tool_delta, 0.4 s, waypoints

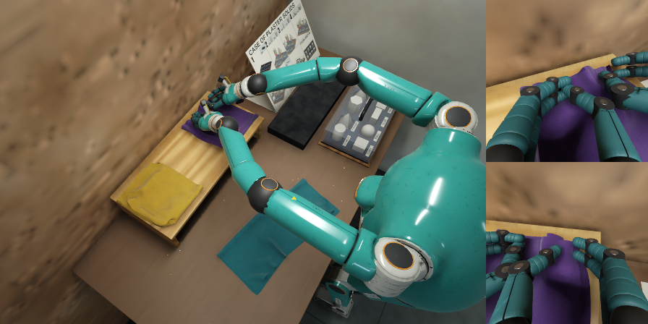R -156 967 852, -76 61 24, 34 5 94, 16, tips 0 -17 145, 12 16 147, -12 16 147. L -200 968 780, -51 56 65, 81 6 59, 0, tips 0 0 142, 12 -2 145, -12 -2 144. Base. Camera 1121, -3 86 51, 100 4 0

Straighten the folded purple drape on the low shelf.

R495497503492499483501t500500500i500500500m500499499 L497500502481499501500t500483489i500515492m500515492 B500500500
